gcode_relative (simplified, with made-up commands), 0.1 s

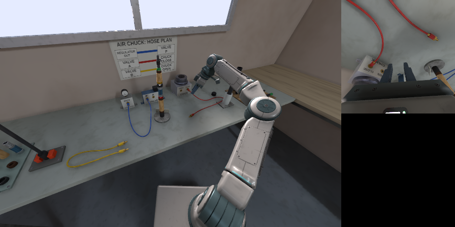R 692 13 115, 12 39 -91, -96 28 0, 30. Base. Camera 6 152 540, 73 2 -68, 3 -100 0

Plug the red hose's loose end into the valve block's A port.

G91 G1 X-8.6 Y-0.5 Z-1.2 A0.4 B-0.3 C4.1 S30.4
